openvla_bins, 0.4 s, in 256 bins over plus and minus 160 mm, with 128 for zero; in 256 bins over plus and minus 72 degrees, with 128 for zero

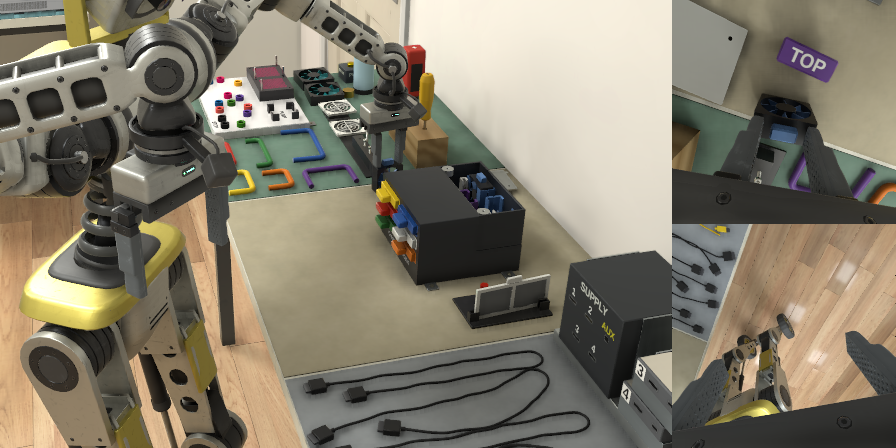R -161 34 967, -1 86 51, -57 41 -71, 110. L 106 -134 1936, -1 86 50, -92 20 -35, 38. Base. Camera 931, 1 -86 -50

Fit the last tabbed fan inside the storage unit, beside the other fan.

128 128 128 128 128 128 255 128 128 128 128 127 128 27 128 128 128
